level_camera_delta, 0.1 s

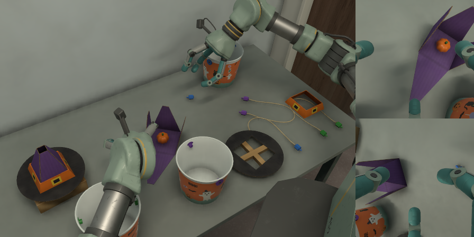R 68 654 832, -61 76 -23, 70 65 29, 68, tips 0 -44 147, 34 20 147, -36 21 147. L -92 683 565, -7 70 71, 62 -53 58, 110, tips 0 63 147, 55 -32 146, -55 -32 147. Base. Camera 1594, 1 72 70, 100 -2 0

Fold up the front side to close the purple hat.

R485524512484507490491t500505500i496497500m505498500 L520526485501517525501t500500500i501500501m500500500 B500500500
